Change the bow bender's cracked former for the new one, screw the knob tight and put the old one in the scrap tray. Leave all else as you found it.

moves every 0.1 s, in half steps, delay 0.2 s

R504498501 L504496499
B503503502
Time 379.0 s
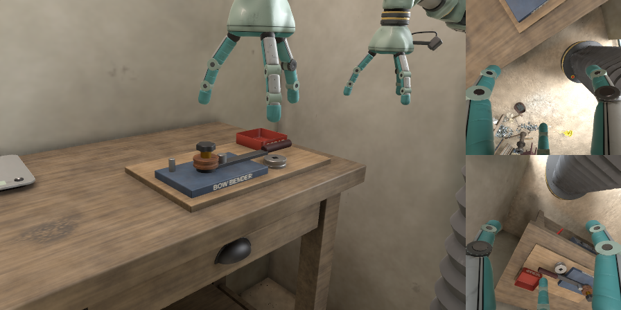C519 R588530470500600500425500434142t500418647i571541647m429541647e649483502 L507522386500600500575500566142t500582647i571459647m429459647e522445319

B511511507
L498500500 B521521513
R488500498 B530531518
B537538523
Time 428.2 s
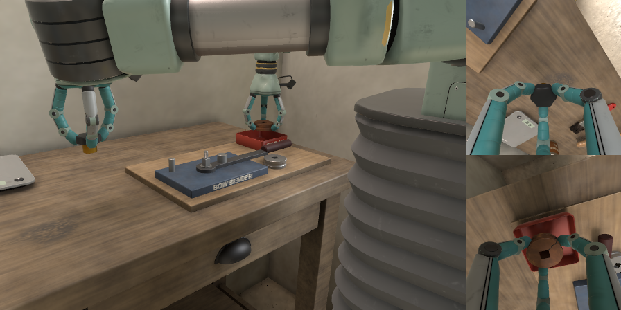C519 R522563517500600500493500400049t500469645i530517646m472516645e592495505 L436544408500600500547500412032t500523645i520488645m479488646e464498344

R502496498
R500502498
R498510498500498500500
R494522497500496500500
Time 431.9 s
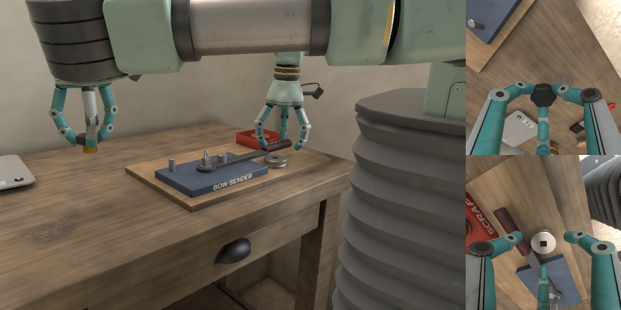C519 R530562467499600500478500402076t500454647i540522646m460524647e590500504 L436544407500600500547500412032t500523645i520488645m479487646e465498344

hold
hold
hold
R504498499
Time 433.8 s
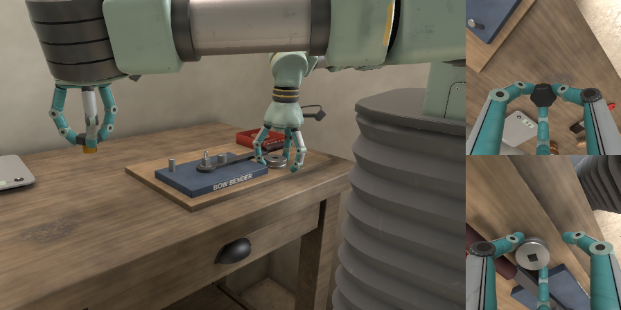C519 R529573465500600500461500408064t500459647i534520646m465520647e589508502 L436544407500600500547500412032t500523645i520488645m479487646e464498344

R504498499t500514497i485492496m518489495
Rt500529490i468482484m534480484
Rt500535485i463479476m542475475
Rt500529489i480488488m534477481
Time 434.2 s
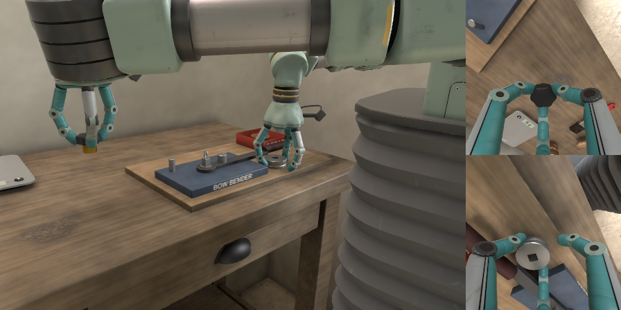C519 R529573465500600500460500408049t500462646i519511642m468521646e589508502 L436544408500600500547500412032t500523645i520488645m479487646e464498344

Rt500525492i493496498m528478486
R503498496t500518496i501501503m520481492
Rt500513497i506504504m514484495
Rt500510498i508505504m509486497
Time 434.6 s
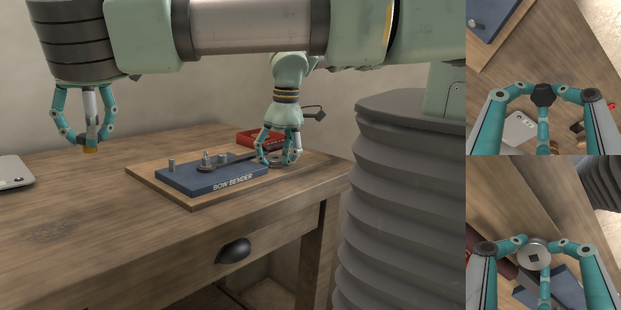C519 R529573465500600500460500408044t500463646i514508640m470522646e589508502 L436544408500600500547500412032t500523645i520488645m479487646e464498344

Rt500508499i509506504m507487498
R505498495t500506499i507504502m506489498
R510500490t500506499i506503502m505491499
R517500485t500505499i505502501m505493499
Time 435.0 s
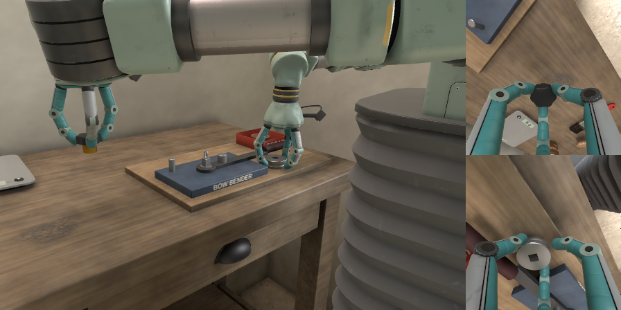C519 R529573465500600500460500408053t500462647i523514645m468520647e589508502 L436544407500600500547500412032t500523645i520488645m479487646e464498344

R522500479t500507499i503501501
R522498479t500506499i499500500m507495498
R515498486t500501500m502499500
Rt500494501i499500500m497502501
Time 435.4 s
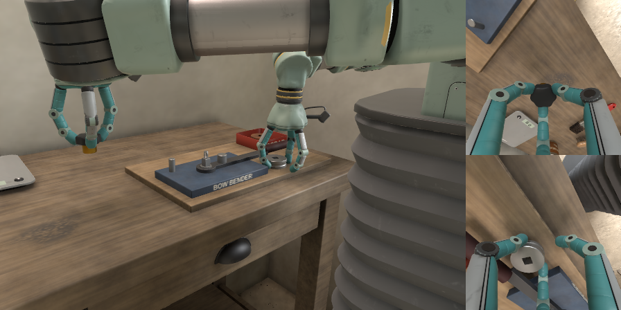C519 R532573462500600500461500408052t500465646i526515646m468518647e590509502 L436544407500600500547500412032t500523645i520488645m479487646e464498344

R504498501t500492501i501501500m494504501
Rt500490500i511506500m492505500
Rt500495500i511506501
Ri510505500
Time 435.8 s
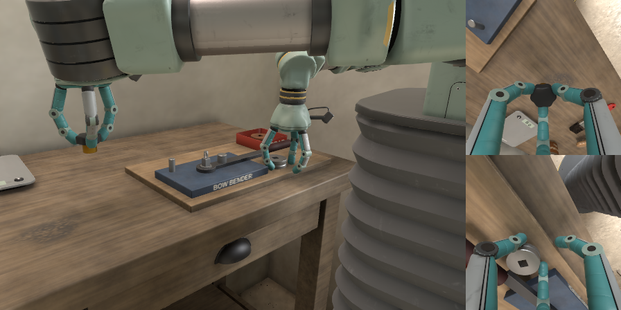C519 R532573461500600500461500408060t500458647i527516646m465520647e590509502 L436544408500600500547500412032t500523645i520488645m479487646e464498344

Rt500501500i505503501m499501500
Ri503501500
hold
hold
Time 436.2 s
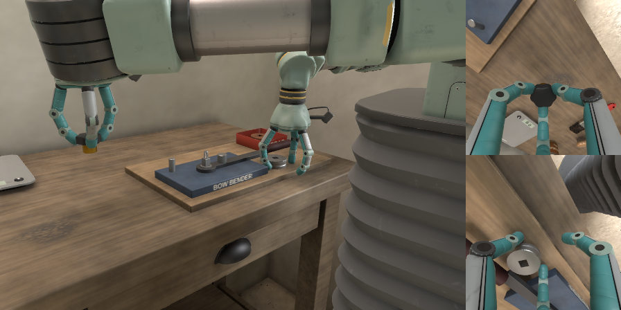C519 R532573461500600500461500408072t500457647i538521646m462522647e590509502 L436544407500600500547500412032t500523645i520488645m479487646e464498344

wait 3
R502498498m501500499
hold
hold
R502496498t500497499i502502500m498501500
hold
R502494498
R502494500t500499500 Lt499470483i464519473m539524466
R502490500i501500500
R502484500m499500500
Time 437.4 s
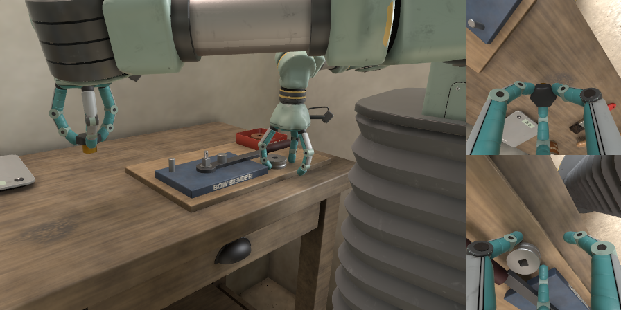C519 R532573461500600500461500408076t500454646i539523646m461523646e589509502 L436544407500600500547500412032t500523645i520488645m479487646e464498344

R502472498
R502464498
R502460500
R504462501
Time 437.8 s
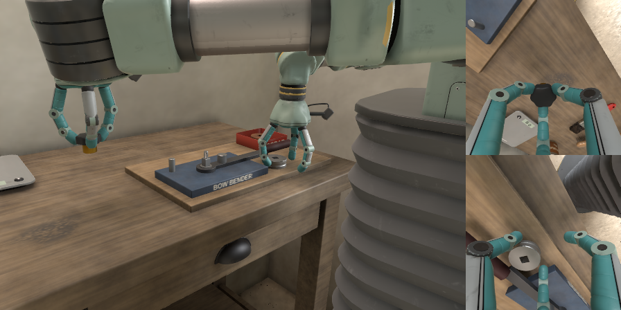C519 R532570461500600500461500408076t500453646i540523646m460523646e589506503 L436544408500600500547500412032t500523645i520488645m479487646e464498344

R504470499
R502480498
R502490500
R502494500
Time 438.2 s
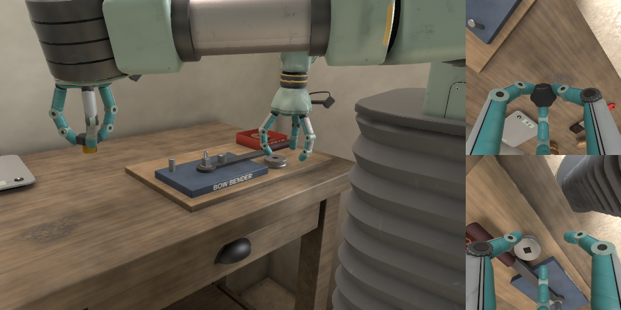C519 R532563461500600500461500408076t500453646i540523646m460523646e589503503 L436544407500600500547500412032t500523645i520488645m479487646e464498344

hold
hold
hold
R497500508
R491504515500498500500
